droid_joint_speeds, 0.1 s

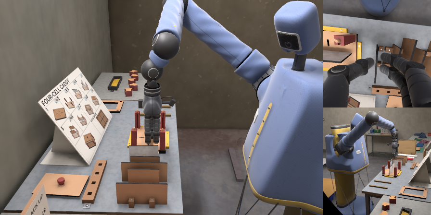R joints 127 13 -101 118 -70 30 96, 557 99 134, 0 1 -100, -18 98 0, 12, tips 0 -18 176, 15 17 178, -15 17 178. Torso joints 457. Base. Camera 392 976 671, 13 -90 -42, -99 -15 1

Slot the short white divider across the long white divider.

[0.01, -0.03, -0.01, -0.02, -0.02, 0.02, 0.00, 0.92, 0.000, 0.000, 0.000, 0.000, 0.000, 0.000, 0.000, 0.000, 0.000, 0.000, 0.000, 0.000, 0.00]
